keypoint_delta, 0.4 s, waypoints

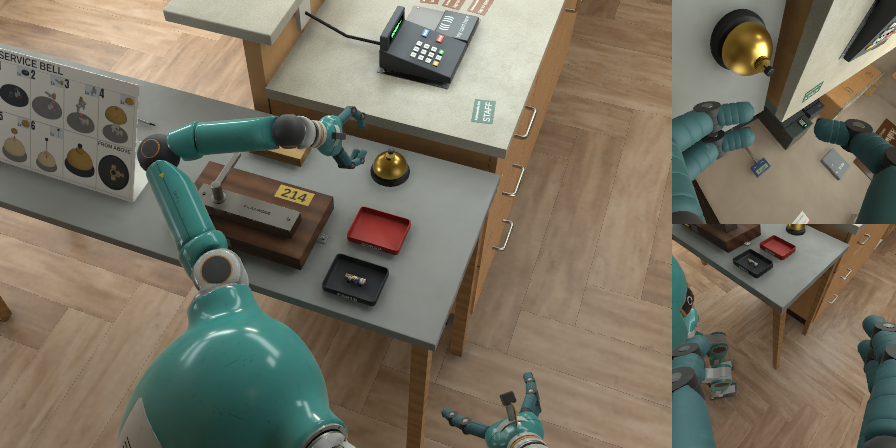R 199 1249 599, -19 56 81, 95 -11 30, 126, tips 0 -75 146, 12 74 147, -12 74 147. L -1 1354 1315, 67 59 45, 10 -67 73, 45, tips 0 32 129, 12 -30 130, -12 -31 131. Base. Camera 1520, -4 79 62, 100 5 0

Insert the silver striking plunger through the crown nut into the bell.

R500500500 L496501498504491504505499499i500500500m500500500 B500500500
